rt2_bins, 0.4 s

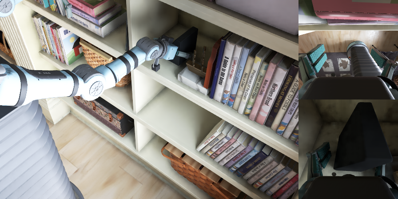R 733 -270 977, 84 2 -55, 2 -100 -1, 99. L 562 212 1035, -1 0 -100, 0 -100 0, 120. Camera -67 -784 1761, 51 42 -75, 63 -77 0

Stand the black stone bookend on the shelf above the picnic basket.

0 128 128 128 128 128 128 130 128 128 128 128 128 128 0
